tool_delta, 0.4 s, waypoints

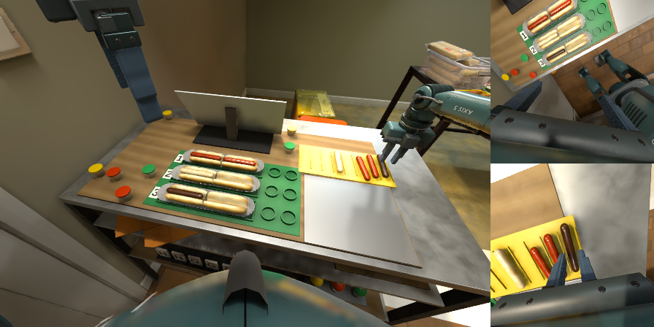R 469 422 458, 0 100 -1, 96 0 -28, 23. L -140 104 239, 1 100 0, 60 -1 -80, 110. Base. Head 0 44. Camera 478, 0 70 72, 100 0 0

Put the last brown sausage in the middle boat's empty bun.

R503496522500500499500 L500500500 B500500500 E499500
